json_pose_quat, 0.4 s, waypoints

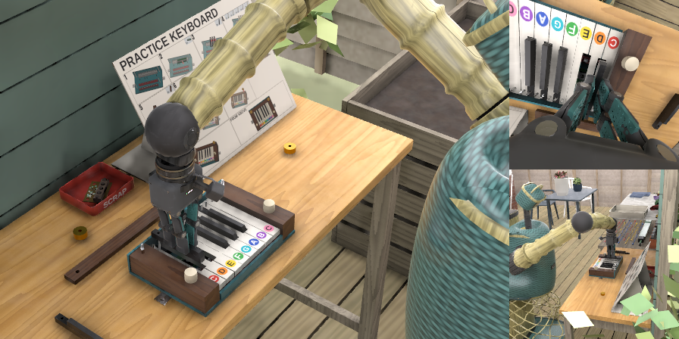R 549 239 82, 0 0 -100, 1 100 0, 10. Camera -189 1017 1049, 47 -64 -61, -80 -60 0
{"arm": {"position": [0.549, 0.239, 0.082], "rotation": [0.001, 0.003, 1.000, -0.002], "gripper": 0.010}}

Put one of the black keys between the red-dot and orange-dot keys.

{"arm": {"position": [0.549, 0.239, 0.066], "gripper": 0.000}}
